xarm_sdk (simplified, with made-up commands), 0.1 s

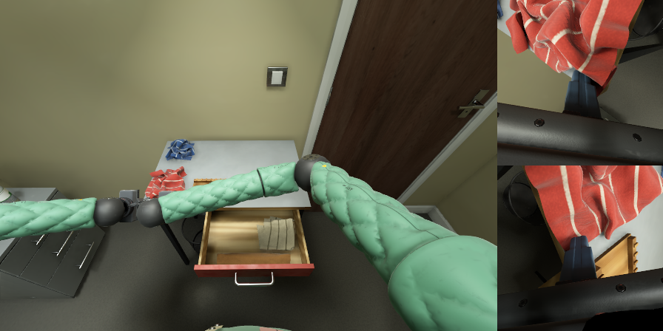R 601 292 816, 66 0 -75, 75 0 66, 0. L 607 430 816, 67 0 -74, -74 0 -67, 0. Base. Head 0 46. Camera 138 3 1517, 69 0 -72, 0 -100 0
right.set_servo_cartesian([600.7, 291.6, 816.5, 138.6, -0.2, 89.9])
right.set_gripper_position(0)
left.set_servo_cartesian([606.8, 429.9, 816.4, -138.1, -0.1, -90.0])
left.set_gripper_position(0)
base.move(0.0, 0.0, 0.0)
head.move(0.0, 45.9)

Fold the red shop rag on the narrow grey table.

right.set_servo_cartesian([604.7, 291.5, 819.4, 139.8, -0.2, 89.8])
left.set_servo_cartesian([606.2, 431.7, 814.6, -139.9, -0.1, -89.9])
base.move(0.1, 0.1, 0.0)
head.move(0.0, 45.8)
